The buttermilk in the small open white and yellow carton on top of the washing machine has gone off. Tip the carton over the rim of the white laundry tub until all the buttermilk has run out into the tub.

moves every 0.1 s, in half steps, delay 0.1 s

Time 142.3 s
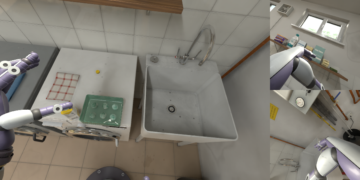C562 R528609232522513597589538475106t516488636i528615637m506616638r482616634 L455563288570516570555551434106t517512636i528385637m505384638r482384634

hold
L496512499
L488530497498498499500
L481550495497490497500
L475568493493482494500
L477576492490476491500
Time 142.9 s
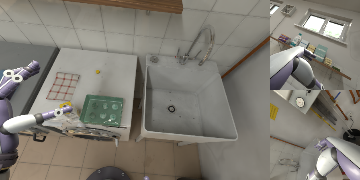C562 R528609232522513597589538475106t516488636i528615637m505616638r482616634 L452571287567516573558549436106t517512636i528385637m506384638r482384634

L479574492488470491500
L483566493486466490500
L487562495487466488500
L490558497487466488500
L490552497485466488500
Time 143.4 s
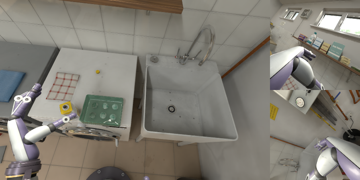C562 R528609232522513597589538474106t516488636i528615637m506616638r482616634 L446590286546519587579535450106t517512636i528385637m505384638r482384634

L492550498485466488500
L492550498486466490500
L494548500486466490500
L494546500487466488500
L496548501485466488500
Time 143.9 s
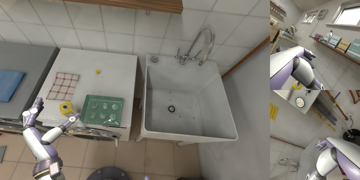C562 R528609232522513597589538474106t516488636i528615637m505616638r482616634 L443602286523526594593522471106t517512636i528385637m506384638r482384634

L496550501485466488500
L496550501487466488500
L495552503486466490500
L495554505486468490500
L497558505487468488500
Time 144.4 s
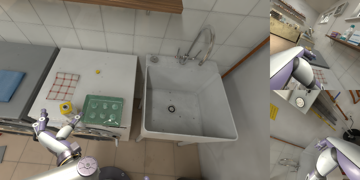C562 R528609232522513597589538474106t516488636i528615637m505616638r482616634 L440618287494539592600508503106t517512636i528385637m505384638r482384634

L497564505487470488500
L497568505488474491500
L494570507490478491500
L494568507493486494500
L497558505497492497500
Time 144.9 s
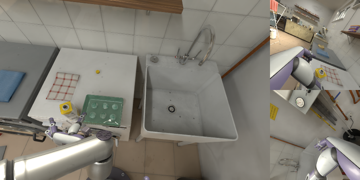C562 R528609232522513597589538475106t516488636i528615637m505616638r482616634 L438636288476549584596500527106t517512636i528385637m506384638r482384634

L499548504
L498530501
L500512500
L500502500
hold
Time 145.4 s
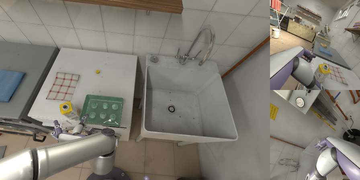C562 R529609232522513597589538475106t516488636i528615637m505616638r482616634 L438645288475550583596500529106t517512636i528385637m506384638r482384634

Lm500501500r500501500
L490508506t500494501i499506501m500506500r501506500
L471522515t500489501i499511501m500512500r501512500
L457536528t500494502i500504501m500503500r501507500
L452548539502498501500t500486502i499508501m500505500r500506500
L459552547t500497500i500503500m500503500r500502500
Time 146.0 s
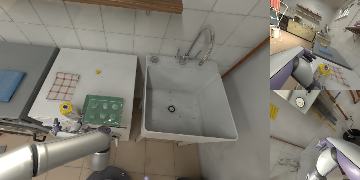C562 R528609232522513597589538475106t516488636i528615637m505616638r482616634 L432649292475550583596500529094t517504637i528393639m505393638r483394634

L466550549502498501500t500501499i500501499m500504500
L476544545t500504498i500500499
L481536541t500495500i500503500m500503500
L487530532t501481501i499510501m500507500
L492522523t500498500i500501500m500501500
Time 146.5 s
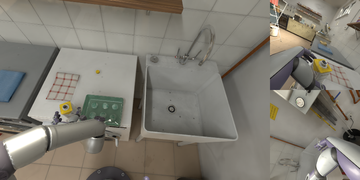C562 R528609232522513597589538475106t516488636i528615637m505616638r482616634 L424661303473549583595500530088t517501637i527396638m505396638r483396634

L496514515t500507499i500496499m500497500
Lm500496500
hold
hold
Lt500498500i500504500m500503500r500503500
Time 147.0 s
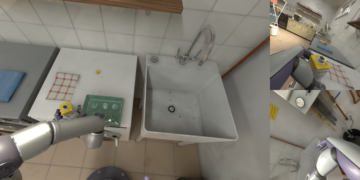C562 R528609232522513597589538475106t516488636i528615637m505616638r482616634 L423665308474549583595500530087t517500637i527396638m505397638r483396634

Lt500496500i499506500m500505500r500505500
Lt500496500i499506500m500505500r500505500
Lt500496500i499506500m500505500r500505500
Lt500496500i499506500m500505500r500505500
Lt500496500i499506500m500505500r500505500
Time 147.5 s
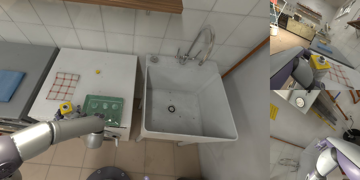C562 R528609232522513597589538475106t516488636i528615637m505616638r482616634 L423665308474549583595500530075t517495637i527405638m505403638r484402634

Lt500496500i499505500m500505500r500505500
Lt500496500i499505500m500505500r500505500
Lt500496500i500505500m500505500r500505500
Lt499496500i500505500m500505500r500505500
Lt499496500i500501500m500505500r500505500
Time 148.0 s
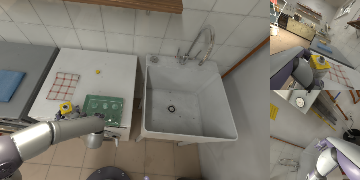C562 R528609232522513597589538475106t516488636i528615637m505616638r482616634 L423665308474549583595500530061t517489637i526412638m506411638r485410634

Lt500496500i500499500m500505500r500505500
L500500500t500496500i500499500m500501500r500505500
Lt500496500r500505500
Lt500496500r500501500
Lt500495500
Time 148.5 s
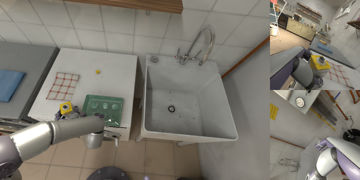C562 R528609232522513597589538475106t516488636i528615637m505616638r482616634 L423665308474549583595500530055t516484637i526412638m505413638r485416634

Lt500493499i500504500m500503499r500502500
Lt501482497i499511499m500507498r500504499
Lt502472493i499517497m500511497r500506499
Lt502471493
L500496500t502470493i499518497m500512498
L500480500
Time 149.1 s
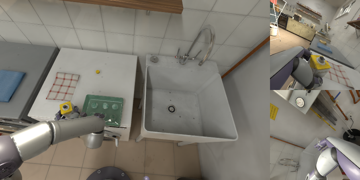C562 R528609232522513597589538475106t516488636i528615637m506616638r482616634 L423665308474549583595500530050t517481637i526414638m505415638r485416634

L502462501
L504438501t503469492i499516497m500511497r500506499
L510420501
L526410503500502500500
L546410506500506500500
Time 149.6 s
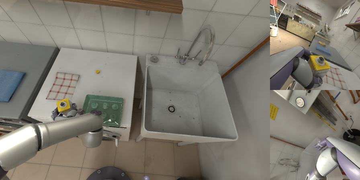C562 R528609232522513597589538475106t516488636i528615637m506616638r482616634 L424653308474549583595500530050t516481637i526415638m505415638r485416634

L568426508502518501500
L586450510502530501500
L594468512502536501500
L596480513500538500500
L596490513500538500500
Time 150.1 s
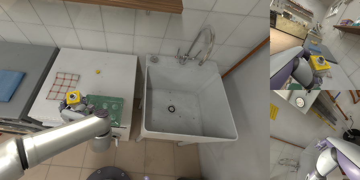C562 R528609232522513597589538474106t516488636i528615637m506616638r482616634 L444636311490549587599500512050t516481637i526415638m506415638r485416634

L595496515500540500500
L598502513501540498500
L596504513501538498500
L599506516500538500500
L601508516500540500500t504469492
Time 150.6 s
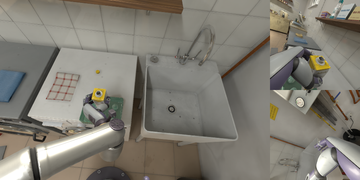C562 R529609232522513597589538474106t516488636i528615637m506616638r482616634 L471636314521549585597500476050t516481637i526415638m506415638r485416634

L601510516501540498500
L601514516501538498500
L603516517501538498500
L605518517502538501500
L605518517502538501500
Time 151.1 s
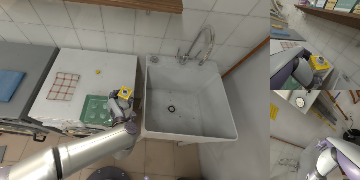C562 R528609232522513597589538474106t516488636i528615637m506616638r482616634 L498639318546549574585501447050t516481637i526415638m506415638r485417634

L605522519501538502500
L602524523505538505500
L599526524507536506500
L603526525508536508500
L599528526511534513500
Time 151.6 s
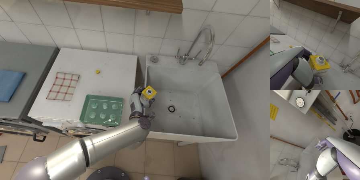C562 R528609232522513597589538474106t516488636i528615637m505616638r482616634 L530646323569550553558506419050t517481637i526415638m506415638r485417634

L594530527512530516500
L588528527514528518500
L574524526516524519500
L558520522514518518500
L547516519514512516500
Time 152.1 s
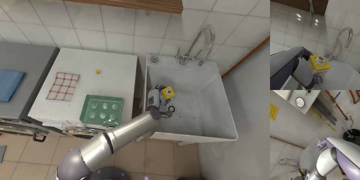C562 R528609232522513597589538474106t516488636i528615637m506616638r482616634 L555654329572556540532524408050t517481637i526415638m505415638r485417634

L537512516513508514500
L527508513512506511500
L520504511508504508500
L511502507505502503500
hold
